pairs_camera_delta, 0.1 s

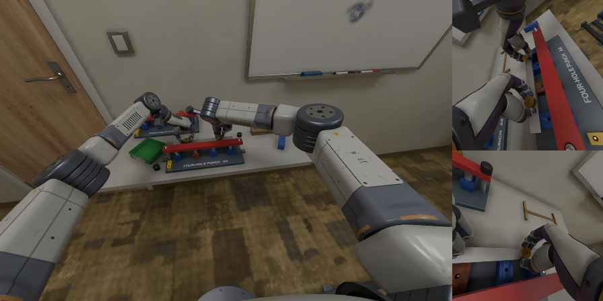R -30 -69 745, 0 72 69, 33 -65 68, 23, tips 15 26 125, 24 64 126, 6 65 126, -10 40 66, -22 39 59. L -187 -51 727, 0 72 69, -91 29 -30, 22, tips 15 -27 125, 24 -64 125, 6 -64 125, -10 -40 66, -22 -39 59. Base. Head -9 44. Camera 518, 0 -72 -69

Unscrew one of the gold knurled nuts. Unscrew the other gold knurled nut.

R: position x=+0 y=+1 z=-1 rotation rx=-0.2 ry=-0.1 rz=-0.2 grip=-16 thumb thumb_x=+0 thumb_y=+8 thumb_z=-3 index index_x=-1 index_y=-6 index_z=-2 middle middle_x=+0 middle_y=-4 middle_z=-2 ring ring_x=+0 ring_y=+0 ring_z=+0 little little_x=+0 little_y=+0 little_z=+0 | L: position x=+0 y=+0 z=+0 rotation rx=+0.0 ry=-0.1 rz=+0.1 grip=-18 thumb thumb_x=+2 thumb_y=-23 thumb_z=-8 index index_x=-2 index_y=+11 index_z=-3 middle middle_x=+0 middle_y=+8 middle_z=-4 ring ring_x=+0 ring_y=+0 ring_z=-3 little little_x=+1 little_y=+0 little_z=-2 | base forward=+0 left=+0 turn_left=+0.0
